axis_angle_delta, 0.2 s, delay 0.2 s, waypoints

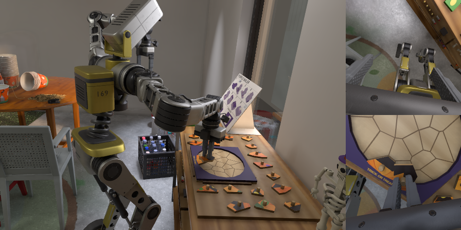R 221 -402 77, 1 0 -100, 25 -97 0, 11. L 287 184 310, 0 0 -100, 0 -100 0, 110. Base. Camera -435 -988 549, 59 73 -34, 79 -61 6

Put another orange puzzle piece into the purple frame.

right position: -0.1 0.0 0.0; rotation: -0.09 0.99 -0.07 0.4; gripper: 0.0
left position: 0.0 0.0 0.0
base: 0.0 0.0 0.0
